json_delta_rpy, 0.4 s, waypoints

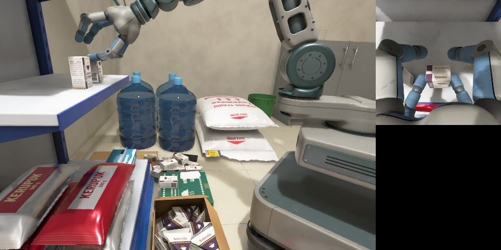R 695 436 653, 59 59 -55, 23 -78 -59, 62, tips 0 -38 156, 34 0 155, 0 44 157, -43 0 157. Camera 73 735 644, 60 -73 -33, -76 -65 4

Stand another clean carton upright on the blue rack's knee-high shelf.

{"arm": {"position": {"x": 2.9, "y": 2.3, "z": -8.5}, "rotation": {"roll": 0.2, "pitch": -0.3, "yaw": 0.0}, "grip": 0.30, "thumb": {"thumb_x": 0.0, "thumb_y": -0.4, "thumb_z": -0.5}, "index": {"index_x": -0.3, "index_y": 0.0, "index_z": -0.1}, "middle": {"middle_x": 0.0, "middle_y": -9.5, "middle_z": -2.4}, "ring": {"ring_x": 9.4, "ring_y": 0.0, "ring_z": -2.4}}}
